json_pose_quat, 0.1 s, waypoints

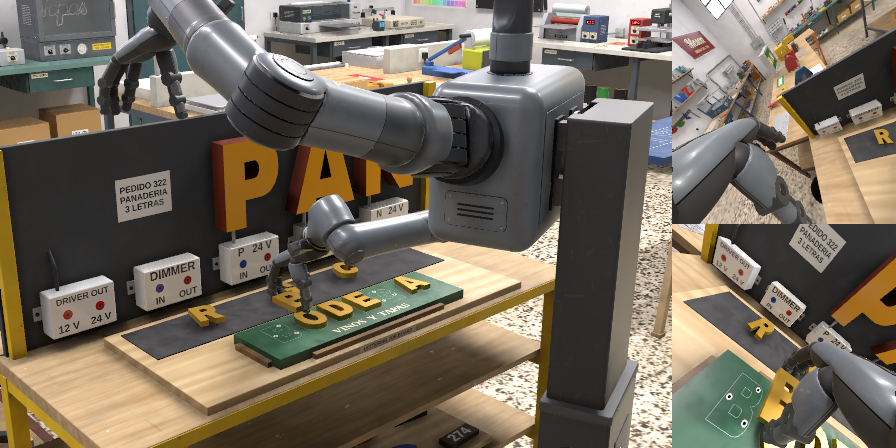R 502 -75 96, 0 0 -100, 94 -33 1, 70, tips 16 3 124, 27 90 125, 6 90 125, -14 43 56. L 534 276 541, 0 0 -100, -100 0 0, 96, tips 17 13 122, 29 -106 123, 6 -107 125, -18 -107 121. Camera -373 1340 793, 46 -84 -31, -88 -48 -1
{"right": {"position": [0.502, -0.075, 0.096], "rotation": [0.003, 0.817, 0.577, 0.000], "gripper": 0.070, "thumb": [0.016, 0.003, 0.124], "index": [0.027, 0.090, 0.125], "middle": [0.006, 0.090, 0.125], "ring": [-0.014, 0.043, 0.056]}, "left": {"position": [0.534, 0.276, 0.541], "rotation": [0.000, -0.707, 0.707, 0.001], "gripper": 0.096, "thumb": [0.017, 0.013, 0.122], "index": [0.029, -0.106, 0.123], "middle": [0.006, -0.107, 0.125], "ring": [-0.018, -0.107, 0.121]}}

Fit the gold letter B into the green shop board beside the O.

{"right": {"position": [0.501, -0.031, 0.082], "rotation": [0.001, 0.822, 0.569, 0.004], "gripper": 0.056, "thumb": [0.018, 0.032, 0.121], "index": [0.027, 0.074, 0.125], "middle": [0.006, 0.077, 0.123], "ring": [-0.013, 0.043, 0.056]}, "left": {"position": [0.534, 0.275, 0.542], "rotation": [0.000, -0.707, 0.707, 0.000]}}
